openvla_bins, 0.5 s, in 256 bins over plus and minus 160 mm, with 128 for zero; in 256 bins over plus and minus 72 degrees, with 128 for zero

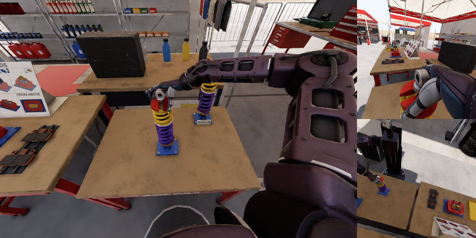R -72 -63 470, -46 84 30, -79 -54 29, 81, tips 9 -5 104, 20 111 91, 3 104 102, -16 88 101, -31 77 90. Base. Head -17 48. Camera 1374, 0 -67 -74

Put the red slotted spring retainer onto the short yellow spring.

140 117 132 128 128 128 255 130 111 122 126 124 131 128 129 124 130 142 123 130 146 118 128 128 128 128 128
